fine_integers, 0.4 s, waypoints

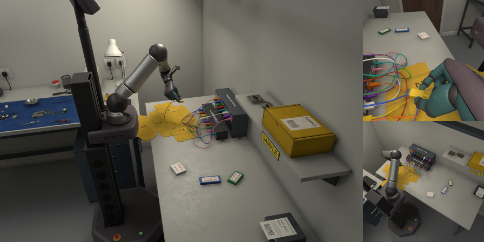R 432 199 1012, 51 -28 -81, -47 -88 1, 5, tips 15 33 124, 16 60 126, 7 45 65, -10 42 58, -22 41 52. Base. Camera 205 -1341 1819, 13 84 -53, 98 -17 -4
43211,19854,101212,27657,-6862,8913,473,1491,3251,12415,1591,5987,12586,685,4461,6511,-1031,4218,5751,-2168,4112,5217,0,0,0

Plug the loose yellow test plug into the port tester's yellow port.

51789,24643,101428,29088,-2632,9117,0,1634,4711,11962,1810,4567,12102,685,4460,6361,-1023,4280,5599,-2175,4214,5091,17,-65,2
